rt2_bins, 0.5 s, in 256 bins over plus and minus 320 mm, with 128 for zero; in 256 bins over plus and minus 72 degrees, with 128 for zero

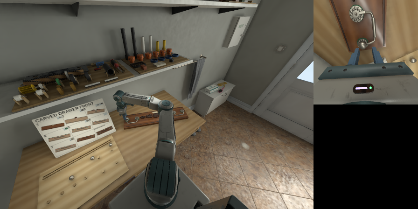R 626 -112 84, 0 1 -100, -82 57 0, 37. Base. Camera -14 94 773, 55 -50 -67, -67 -74 0

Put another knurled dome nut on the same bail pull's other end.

0 119 143 132 128 128 186 170 128 128 128
